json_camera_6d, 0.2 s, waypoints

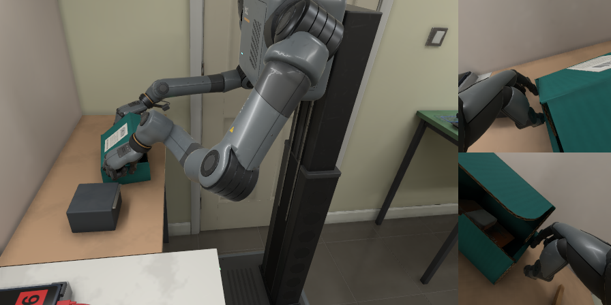R -404 -75 1147, -35 88 33, -76 -6 -64, 25, tips 17 18 123, 26 75 125, 6 44 75, -13 40 67. L -336 63 928, -17 66 73, 89 -22 40, 26, tips 16 -17 124, 26 -75 125, 6 -44 75, -13 -40 67. Base. Camera 626, 6 -84 -53
{"right": {"position": [-0.404, -0.075, 1.147], "rotation": [0.546, 0.474, -0.690, -0.763, -0.058, -0.644], "gripper": 0.025, "thumb": [0.017, 0.018, 0.123], "index": [0.026, 0.075, 0.125], "middle": [0.006, 0.044, 0.075], "ring": [-0.013, 0.040, 0.067]}, "left": {"position": [-0.336, 0.063, 0.928], "rotation": [-0.432, -0.718, 0.546, 0.886, -0.225, 0.405], "gripper": 0.026, "thumb": [0.016, -0.017, 0.124], "index": [0.026, -0.075, 0.125], "middle": [0.006, -0.044, 0.075], "ring": [-0.013, -0.040, 0.067]}, "base": [0.000, 0.000, 0.000]}

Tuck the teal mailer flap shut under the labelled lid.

{"right": {"position": [-0.405, -0.086, 1.144], "rotation": [0.561, 0.461, -0.687, -0.754, -0.058, -0.655], "gripper": 0.026, "thumb": [0.017, 0.018, 0.123], "index": [0.026, 0.076, 0.125], "middle": [0.006, 0.044, 0.075], "ring": [-0.013, 0.040, 0.067]}, "left": {"position": [-0.336, 0.064, 0.928], "rotation": [-0.428, -0.721, 0.545, 0.888, -0.223, 0.402], "gripper": 0.026, "thumb": [0.017, -0.017, 0.124], "index": [0.026, -0.074, 0.124], "middle": [0.006, -0.044, 0.075], "ring": [-0.013, -0.040, 0.067]}, "base": [0.000, 0.000, 0.000]}
